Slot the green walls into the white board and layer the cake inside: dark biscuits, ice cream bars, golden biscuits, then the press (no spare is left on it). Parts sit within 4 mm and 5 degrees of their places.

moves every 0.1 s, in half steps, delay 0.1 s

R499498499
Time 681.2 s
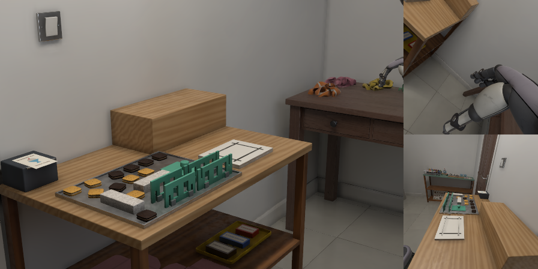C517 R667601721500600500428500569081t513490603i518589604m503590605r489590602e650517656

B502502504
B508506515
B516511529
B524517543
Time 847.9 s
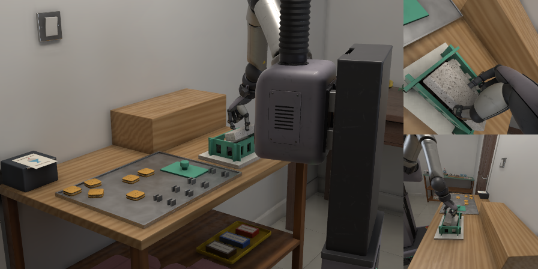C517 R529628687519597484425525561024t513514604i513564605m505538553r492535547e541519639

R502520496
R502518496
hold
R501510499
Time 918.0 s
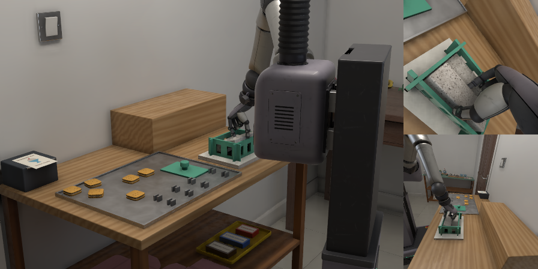C517 R530633687519597483425526561026t513513605i512564606m506538553r492536546e550522644

R494458494500496500500t500496500i500504500
R476454484501486501500t500497500i500504500m500499504r500499504
R454460472503474503500m500500505r500498506
R434476460504462504500m500500505r500498507e490484484
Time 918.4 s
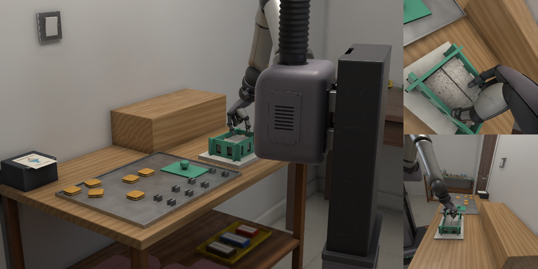C517 R529629687519597484424525559031t512509605i512568606m506538553r492536547e548519641

R425490456504456507500m500500505e494494494
R419502453504452507500m500499504r500500503e498504504
R416510453503452509500m500499504r500500502e500512511
R415514451503450509500e497518517
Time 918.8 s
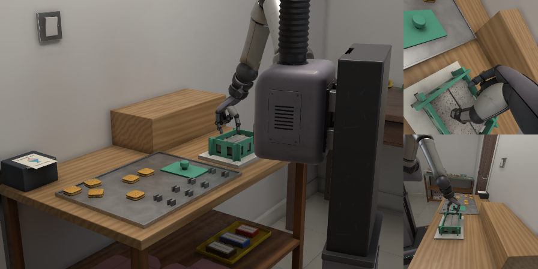C517 R518626681519598490412522542032t512509605i512569606m506537560r492534554e547517639

R415516451503450509500e491522520
R415518451503450509500e485526519
R415518451503450509500e480528519
R415520449501450510500e474530519
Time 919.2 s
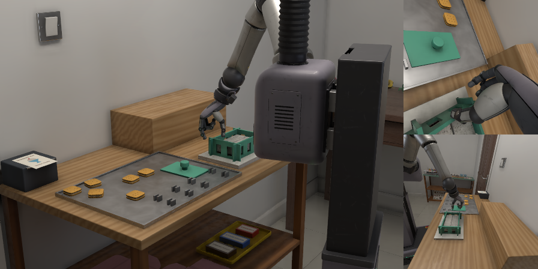C517 R505629673517598496403518517032t512509605i512569606m506536562r492534555e546520642

R415518449501450510500
R416518450498450510500
R415518451498450510500
R415520451498450510500
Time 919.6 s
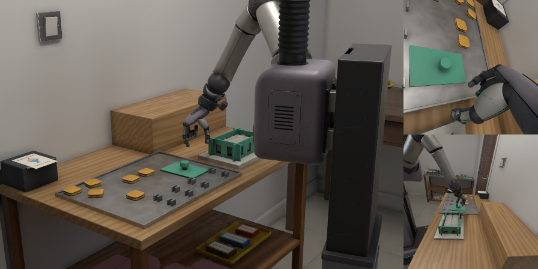C517 R491632666513599501401513490032t512509605i512569606m506536562r492534555e541524644

R415520451498450510500
R415518451497450508500
R416518450497450508500
R416518450497450508500
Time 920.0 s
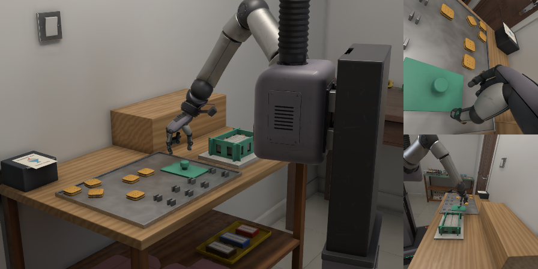C517 R478635659508600502407508464032t513509605i512569606m506536562r492534555e533530645

R416520450496450507500
R416518453494450508500
R419518453494450508500
R429516457496458507500e437550480
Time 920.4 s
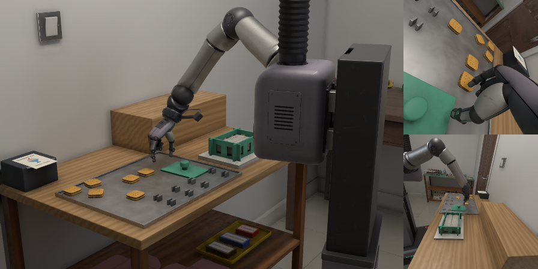C517 R465638651504600502420504440032t513509605i512569606m506536562r492534555e523538644

R443512466496466504500
R464508477497478503500
hold
hold
